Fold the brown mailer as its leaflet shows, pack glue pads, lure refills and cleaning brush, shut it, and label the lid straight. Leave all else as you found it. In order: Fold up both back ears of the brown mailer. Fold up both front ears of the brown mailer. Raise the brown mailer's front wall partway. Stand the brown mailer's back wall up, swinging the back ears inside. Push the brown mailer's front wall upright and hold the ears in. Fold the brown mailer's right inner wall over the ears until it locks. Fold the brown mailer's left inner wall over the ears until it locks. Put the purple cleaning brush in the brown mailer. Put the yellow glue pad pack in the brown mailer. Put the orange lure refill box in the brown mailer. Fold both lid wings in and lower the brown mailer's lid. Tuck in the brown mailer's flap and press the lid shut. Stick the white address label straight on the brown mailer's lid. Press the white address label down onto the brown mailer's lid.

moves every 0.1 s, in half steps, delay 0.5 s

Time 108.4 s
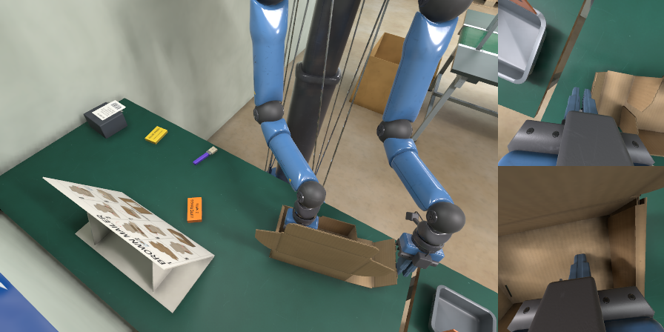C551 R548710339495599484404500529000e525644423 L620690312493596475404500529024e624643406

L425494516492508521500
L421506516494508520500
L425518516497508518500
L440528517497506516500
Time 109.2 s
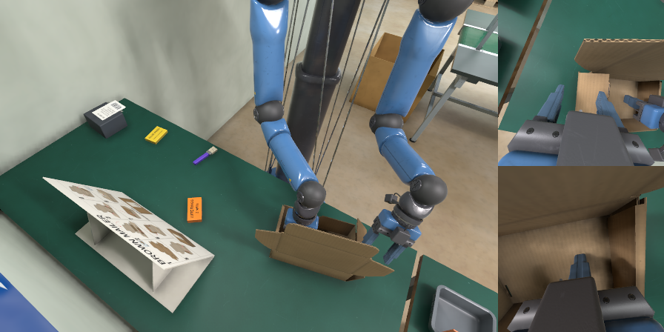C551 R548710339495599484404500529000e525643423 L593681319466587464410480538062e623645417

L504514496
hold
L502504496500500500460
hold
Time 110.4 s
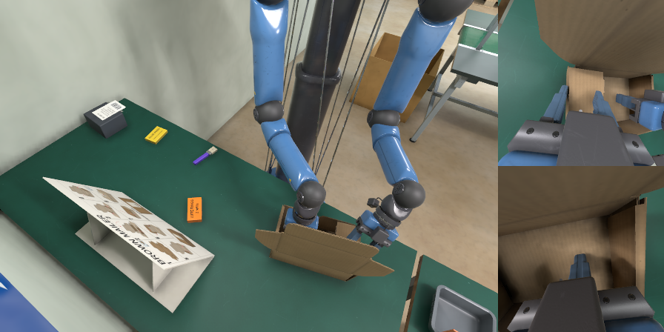C551 R548710339495599484404500529000e525644423 L587690322456581462414473543043e623646423

L498528496490486479500
L496538496490482477500
L498542498490482475500
L498544496492484475497
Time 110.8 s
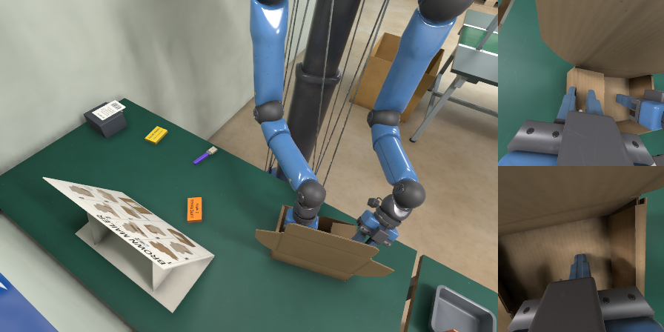C551 R548710339495599484404500529000e525643423 L587690322456582462414473543024e623646423

L500544496496486480500
L502542496497490486507
L506548496499494490510
L513550493501494492503
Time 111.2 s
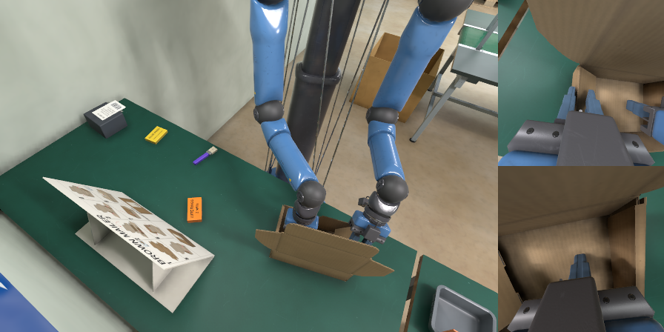C551 R548710339495598483404500529000e525643423 L587694322473584452407490535023e623646426

R500524500 L521544492499492490500
L523532488495490486500
L521520490495488484500
L517524491497492488500
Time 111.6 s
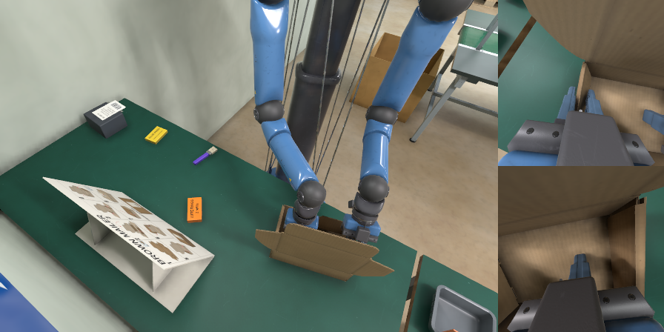C551 R548710339495598483404500529000e525643423 L588699322489583446404504527023e623646427

L513530493
L513534493
L513536493
hold
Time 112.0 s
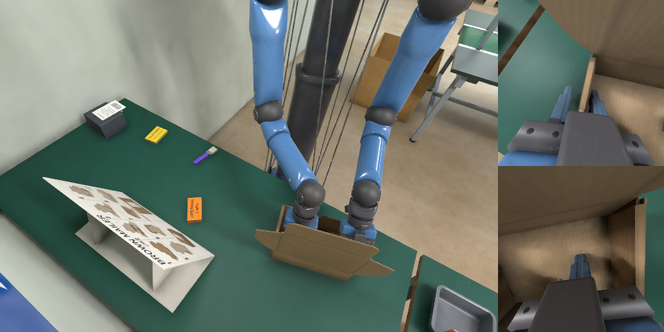C551 R548710339496599483404501529000e525644423 L590705321498583444403512522032e622646427

hold
hold
hold
hold
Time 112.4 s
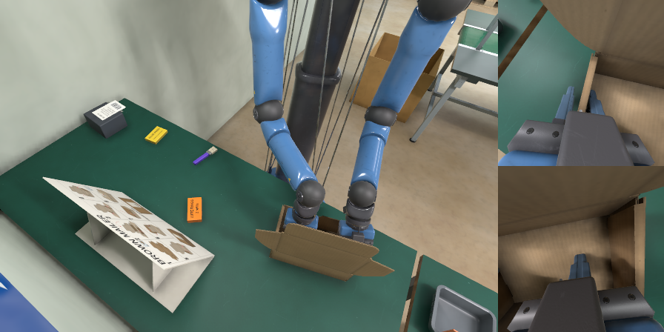C551 R548710339496598483404501529000e525643423 L591706321501583444403515520027e622646426

L511512493500500502500
L505498492502504506500
L496488494503510514500
L488486495502514522500
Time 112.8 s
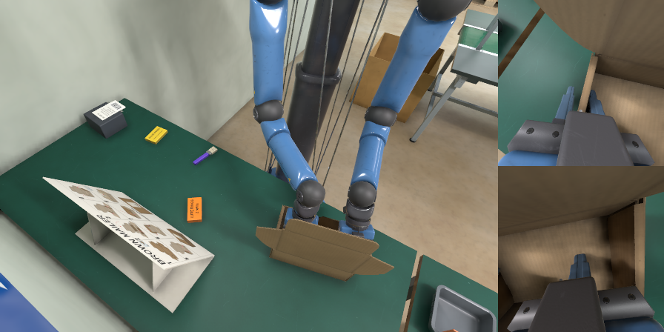C551 R548710339496598483404501529000e525643423 L591706321501583444403515520027e622646425

L490490497501510516500
hold
hold
hold
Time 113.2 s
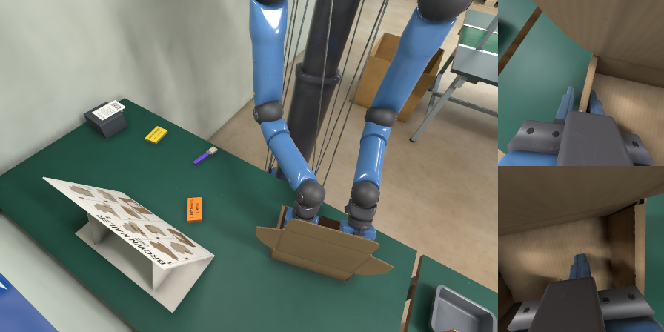C551 R548710339496599484404501529000e525644423 L591706321497584446403511523026e622646426

hold
hold
hold
L500504496
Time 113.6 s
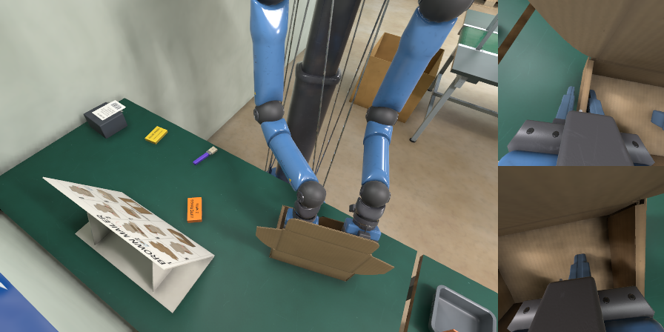C551 R548710339495599484404500529000e525644423 L589703321486584447404501528026e623646427

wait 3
R500490500498500502500 L500486496
R500458500494500502500 L500470500502498500500
R500430496492500501500 L501456510508500499500
R498422502494498502500 L502448522514502497500
R500420504494498502500 L502442528518500495500
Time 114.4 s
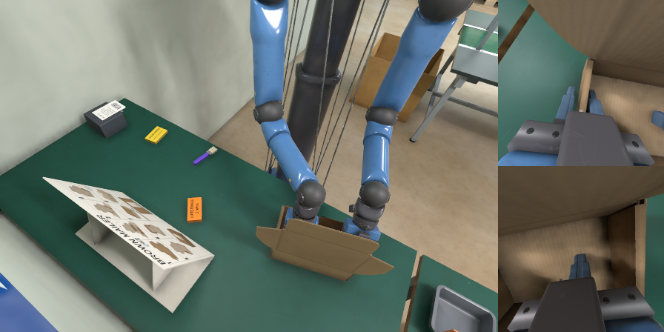C551 R548710339495599484404500529000e525644423 L589704321486584447404502528026e623646427

R494428504494500502500 L498446530518502495513
R459454507498496502500 L472458544516506495500
R423482512504492500500 L443472564514510495500
R404494517504490498500 L428484573515510493500
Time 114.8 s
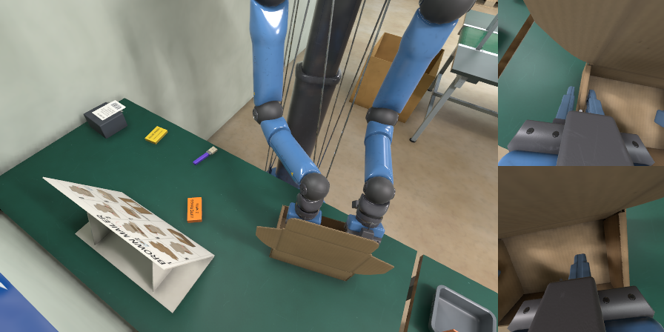C551 R548699339494598480404500529000e524644425 L589696322486586451404501528026e623646427

R402494518504488498500 L424490574513512493500
R404492519504488500500 L424494576512512495500
R404492519504488500500 L424496576514510497500
R406494519506488500500 L424496572514510497500
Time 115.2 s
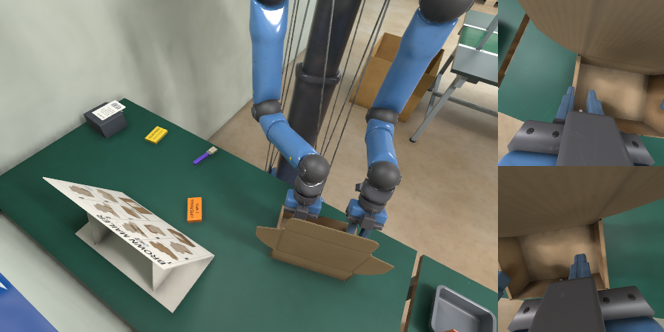C551 R540686341494597478403500525000e522645429 L584685333488592464405500532026e622646426

R413494515506490500500 L424496572514512495500
R445496510 L424496574514512495500
R482498503 L428494571512512495500
R500500500500500502500 L456496545
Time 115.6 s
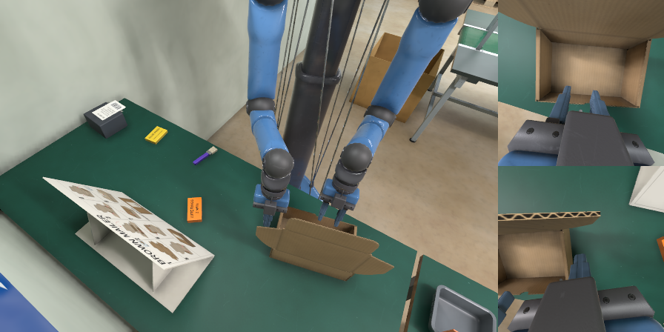C551 R521685344497598480401501517000e518646433 L569683348490596472408502539039e621646427

hold
hold
hold
L500500500
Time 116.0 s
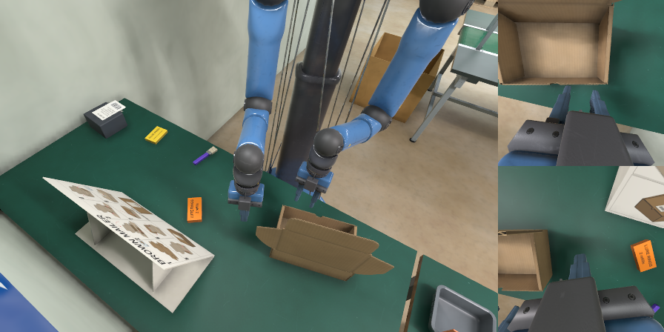C551 R506684347499599483401501511000e516646434 L551682365492598484412501548039e615645424

hold
L498498502
R498498502 L498498504
L500498504
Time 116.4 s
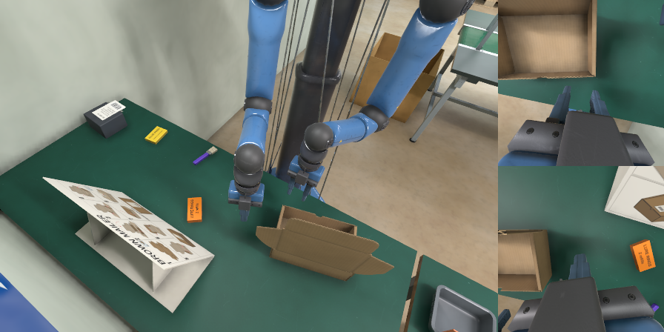C551 R507683347498599483401500511000e516646434 L549682367492598485413500549039e614645423

hold
hold
hold
B499498499
